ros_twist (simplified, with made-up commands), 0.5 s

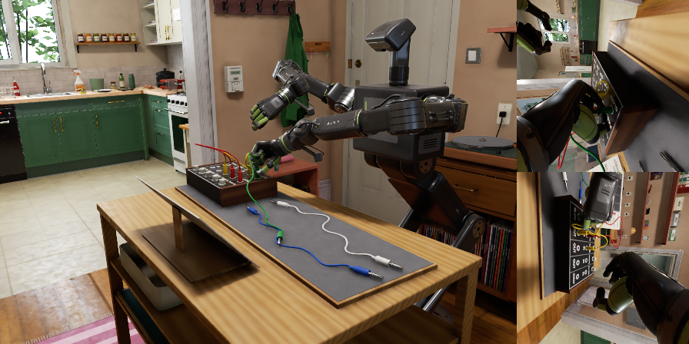R 450 -253 194, 47 -54 -70, 77 64 3, 13, tips 18 27 106, 17 67 108, 6 44 74, -10 40 67, -21 39 59. L 554 -83 86, 70 -15 -70, 14 99 -7, 2, tips 16 -34 106, 19 -57 108, 6 -45 63, -10 -43 56, -22 -42 51. Base. Camera 1173 1041 450, -47 -84 -27, -87 50 -3

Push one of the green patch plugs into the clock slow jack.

right_twist: {linear: {x: -0.001, y: 0.001, z: 0.001}, angular: {x: 0.00, y: 0.00, z: 0.00}}
right_gripper: {position: 0.013}
right_thumb: {thumb_x: 0.000, thumb_y: 0.000, thumb_z: 0.000}
right_index: {index_x: 0.000, index_y: 0.000, index_z: 0.000}
right_middle: {middle_x: 0.000, middle_y: 0.000, middle_z: 0.000}
right_ring: {ring_x: 0.000, ring_y: 0.000, ring_z: 0.000}
right_little: {little_x: 0.000, little_y: 0.000, little_z: 0.000}
left_twist: {linear: {x: -0.001, y: 0.001, z: 0.006}, angular: {x: 0.00, y: 0.00, z: 0.00}}
left_gripper: {position: 0.015}
left_thumb: {thumb_x: -0.005, thumb_y: 0.054, thumb_z: 0.025}
left_index: {index_x: -0.013, index_y: -0.060, index_z: 0.023}
left_middle: {middle_x: 0.000, middle_y: 0.003, middle_z: 0.020}
left_ring: {ring_x: 0.001, ring_y: 0.005, ring_z: 0.020}
left_little: {little_x: -0.001, little_y: 0.004, little_z: 0.011}
cmd_vel: {linear: {x: 0.000, y: 0.000}, angular: {z: 0.000}}
